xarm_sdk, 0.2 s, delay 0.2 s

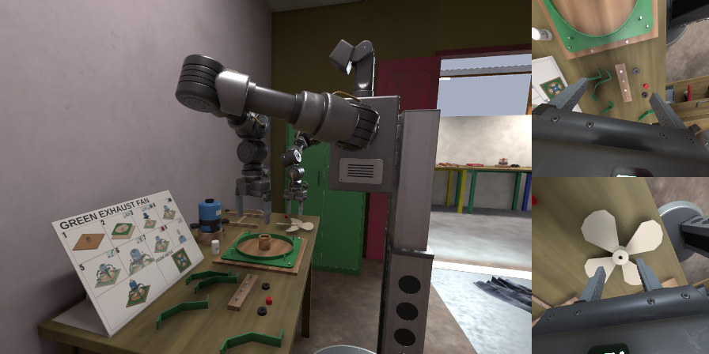R 348 -304 88, 0 1 -100, -96 29 1, 55. L 361 218 216, -1 0 -100, -93 36 0, 110. Base. Camera 50 949 459, 34 -93 -14, -94 -34 0
right.set_servo_cartesian([347.8, -304.4, 87.9, 179.7, 0.6, -106.6])
right.set_gripper_position(421)
left.set_servo_cartesian([361.1, 217.6, 215.9, 179.7, -0.2, -111.4])
left.set_gripper_position(850)
base.move(0.0, 0.0, 0.0)

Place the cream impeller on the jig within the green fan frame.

right.set_servo_cartesian([350.0, -303.5, 83.7, 180.0, 0.0, -107.0])
left.set_servo_cartesian([362.2, 219.3, 216.0, 179.7, -0.2, -111.4])
base.move(0.1, 0.0, 0.0)
